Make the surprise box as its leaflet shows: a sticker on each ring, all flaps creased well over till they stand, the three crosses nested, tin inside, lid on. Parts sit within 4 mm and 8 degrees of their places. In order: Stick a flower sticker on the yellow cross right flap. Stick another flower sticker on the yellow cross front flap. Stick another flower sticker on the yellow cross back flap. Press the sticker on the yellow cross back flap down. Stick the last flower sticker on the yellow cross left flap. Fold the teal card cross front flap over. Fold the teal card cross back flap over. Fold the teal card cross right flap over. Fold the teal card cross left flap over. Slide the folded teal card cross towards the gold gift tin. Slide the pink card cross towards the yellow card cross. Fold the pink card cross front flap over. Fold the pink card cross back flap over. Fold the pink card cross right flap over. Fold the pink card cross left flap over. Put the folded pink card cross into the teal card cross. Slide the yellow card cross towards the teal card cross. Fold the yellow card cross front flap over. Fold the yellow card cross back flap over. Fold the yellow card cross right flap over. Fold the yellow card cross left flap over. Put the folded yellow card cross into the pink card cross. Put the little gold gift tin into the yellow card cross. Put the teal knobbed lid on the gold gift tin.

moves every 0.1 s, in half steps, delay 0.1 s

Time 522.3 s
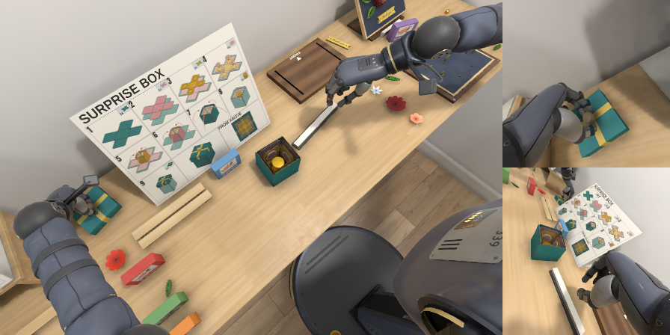C566 R550629351479598501402479505004t515533624i516561625m506544574r490540566l479539560e662585364 L384654292500600500575500434018t515472625i524438626m506438625r490460566l478461559e461598222

Lt500499500i500501500m500501500
Lt500492497i499505498m500505498r500500499
Lt501484495i498509497m499509496r500500497l501500498
Lt502478492i498511496m499511495
Lt502479493r500500497l501499497
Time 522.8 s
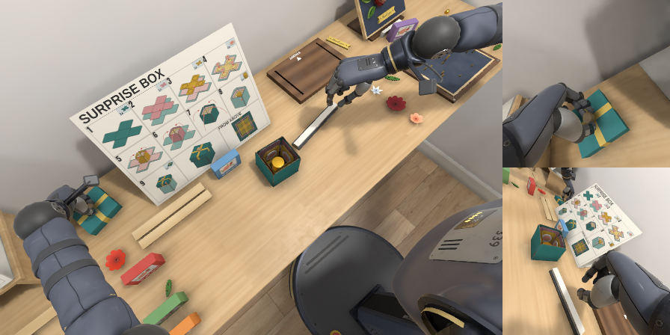C566 R550629351479598501402479505004t515533624i516561625m506544574r490540566l479539560e662585364 L384654292500600500575500434014t515470624i524440625m506440625r490460565l479461559e461598222

Lr500500497
Li498511496r500500497l500500498
Lr500500497l500500498
L502492498
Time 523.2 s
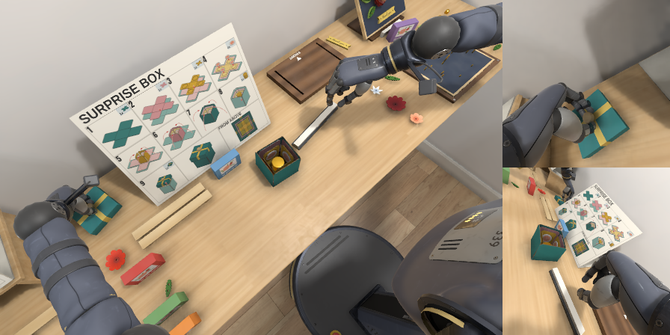C566 R550629351479598501402479505004t515533624i516561625m506544574r490540566l479539560e662585364 L384654292500600500575500434013t515469624i524441625m506440625r490460561l479460555e461598222

L514458493r500499497l500499498
L531424486
L556426474500504500500
L580446466500506500500r500499499l500499498
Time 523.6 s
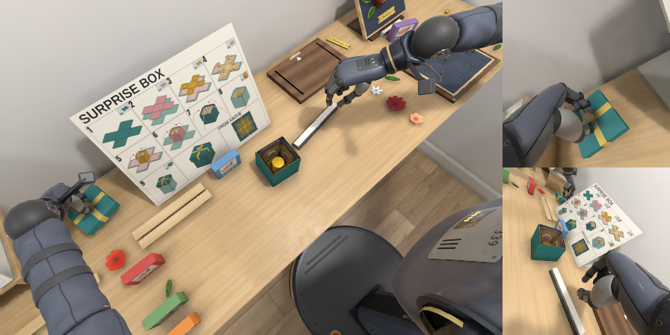C566 R549629351479598501402479505004t515533624i516561625m506544574r490540566l479539560e662585365 L389644290500600500575500434013t515469624i524441625m506440625r490459558l478459553e461594211

L589462461500508500500e513470405
L591468461500508498500
L594470463500508498500r499499499
L598470467500508498500
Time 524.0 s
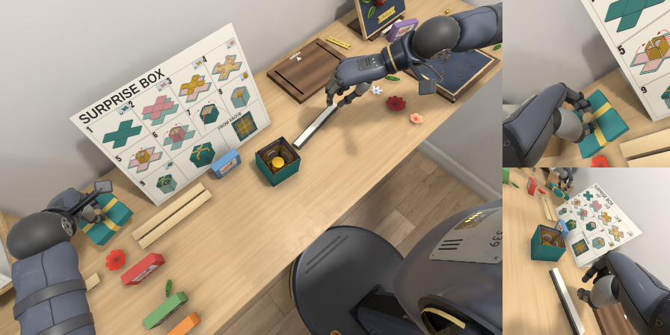C566 R549629351479598501402479505004t515533624i516561625m506544574r490540566l479539560e662584365 L406636282499600500572501431013t515469624i524441625m506440625r490459557l478459551e463589195

L601474479500508498500
L600480499500510498500
L600488521500510498500
L597492537500508498500
